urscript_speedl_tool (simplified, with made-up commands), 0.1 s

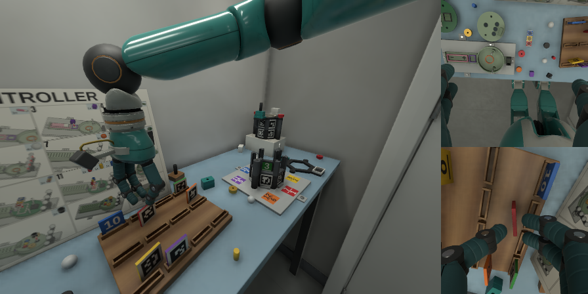R -162 208 251, 0 100 0, -92 0 39, 16, tips 0 -17 145, 12 16 147, -12 16 146. L -312 -33 40, 0 100 0, 74 0 67, 126, tips 0 75 145, 12 -74 147, -12 -74 147. Base. Head -42 21. Camera 289, 0 36 93, 100 0 0

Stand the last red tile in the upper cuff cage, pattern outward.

right: speedl(in_tool([-0.004, 0.002, 0.061, -0.03, 0.08, 0.02]), a=5)
right: rq_move(222)
right: set_thumb([0.000, 0.000, 0.000])
right: set_index([0.000, 0.000, 0.000])
right: set_middle([0.000, 0.000, 0.000])
left: speedl(in_tool([0.000, 0.000, 0.000, 0.00, 0.00, 0.00]), a=5)
left: rq_move(0)
left: set_thumb([0.000, 0.000, 0.000])
left: set_index([0.000, 0.000, 0.000])
left: set_middle([0.000, 0.000, 0.000])
set_base([0.000, 0.000, 0.00])
set_head([0.00, 0.00])
